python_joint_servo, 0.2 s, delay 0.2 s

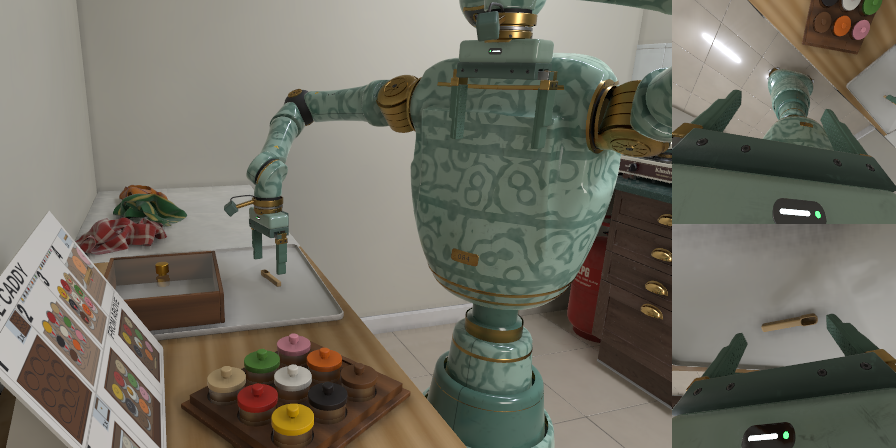R joints 53 87 -77 122 -130 77 28, 314 -412 876, 0 1 -100, -20 -98 -1, 110. L joints 128 41 -88 116 -100 122 -144, 357 151 1222, -1 -1 -100, 0 -100 1, 110. Torso joints 356. Base. Camera 1019 510 1296, -68 -68 -27, -71 70 2
right.servo_j([0.930, 1.525, -1.350, 2.127, -2.273, 1.352, 0.484])
right.gripper.move(0.110)
left.servo_j([2.229, 0.716, -1.543, 2.024, -1.748, 2.130, -2.514])
left.gripper.move(0.110)
torso.move(0.356)
base.move(0.000, 0.000, 0.000)

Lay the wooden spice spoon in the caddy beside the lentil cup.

right.servo_j([0.904, 1.525, -1.367, 2.099, -2.264, 1.318, 0.491])
